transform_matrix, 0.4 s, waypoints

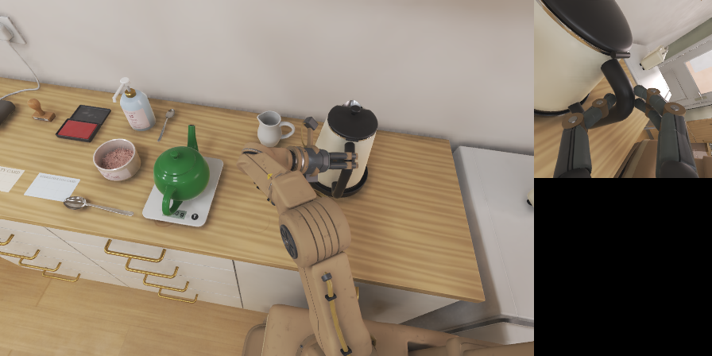R 65 -389 193, -82 -44 -37, -55 42 72, 21, tips 0 -16 121, 10 19 123, -10 20 124. Camera 185 39 722, 7 -55 -83, -99 -17 3
matrix: 0.159 -0.550 -0.820 0.065 -0.797 0.418 -0.435 -0.389 0.582 0.723 -0.373 0.193; gripper: 0.021; thumb: 0.000 -0.016 0.121; index: 0.010 0.019 0.123; middle: -0.010 0.020 0.124

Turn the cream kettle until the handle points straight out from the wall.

matrix: 0.158 -0.553 -0.818 0.086 -0.796 0.419 -0.436 -0.379 0.584 0.721 -0.374 0.204; gripper: 0.028; thumb: 0.000 -0.021 0.121; index: 0.010 0.024 0.123; middle: -0.010 0.025 0.123
